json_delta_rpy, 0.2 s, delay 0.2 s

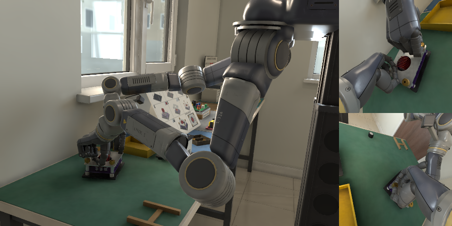R 512 105 45, 0 0 -100, -65 76 0, 2, tips 17 34 106, 18 60 108, 7 44 71, -10 40 63, -21 39 57. L 522 215 38, 11 -3 -99, -94 33 -11, 0, tips 18 -40 103, 21 -50 105, 7 -45 63, -10 -43 56, -22 -42 51. Base. Camera 6 882 386, 38 -90 -21, -92 -40 5

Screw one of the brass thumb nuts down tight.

{"right": {"grip": 0.09, "thumb": {"thumb_x": 0.2, "thumb_y": -2.6, "thumb_z": -1.0}, "index": {"index_x": -0.1, "index_y": 2.9, "index_z": 0.0}}}
